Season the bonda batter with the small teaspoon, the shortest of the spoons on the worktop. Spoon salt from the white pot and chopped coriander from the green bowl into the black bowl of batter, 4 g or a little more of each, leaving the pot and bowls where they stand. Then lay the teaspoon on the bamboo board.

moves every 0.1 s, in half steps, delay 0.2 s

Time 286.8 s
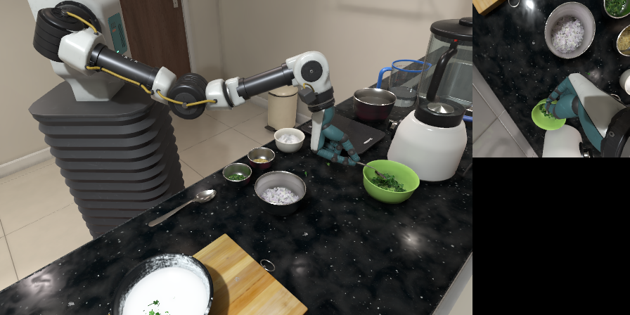C536 R562606391578549461449586506000t515541624i517552625m506545563r490543555l478541551e467581433

hold
hold
hold
R507504525506500508500
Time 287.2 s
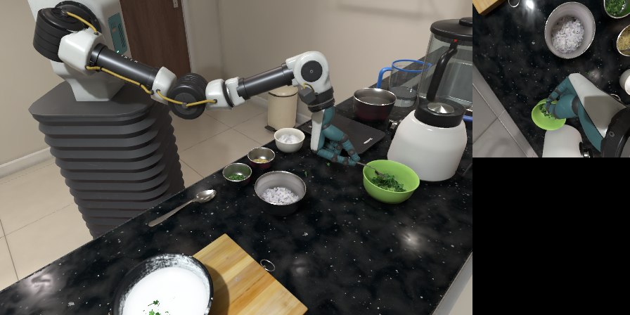C536 R562606391578548461449586506000t515541624i517552625m506545563r490543555l478541551e467581433

R514512543510498515500
R514516543509498517500
R507518525503496511500
R503520511499496507500
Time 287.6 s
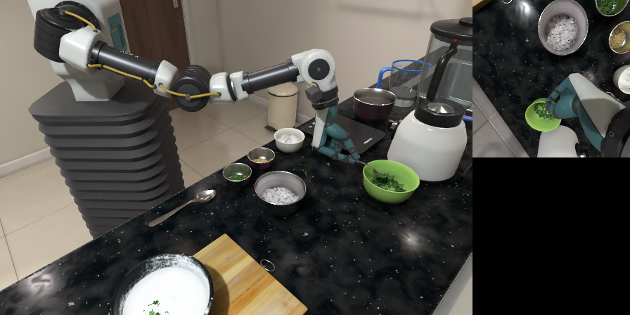C536 R564609397574556464443581509000t515541624i517552625m506545563r490543555l478541551e470574435

R502524504496496504500
R507522498504502498500
R510522495514508491500
R514516491519512485500
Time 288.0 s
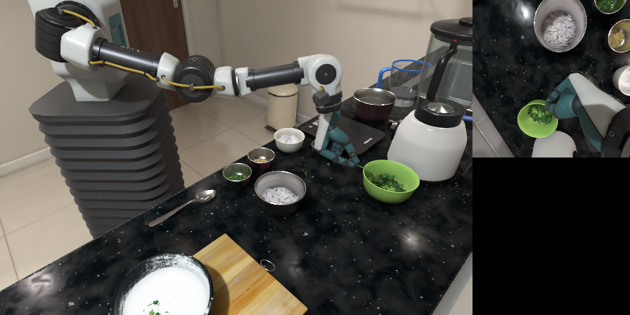C536 R566615397573559465441580510000t515541624i517552625m506545563r490543555l478541551e472570436

R514514491519512482500
R517508488513508483500
R516506485506502484500
R518504487504498484500
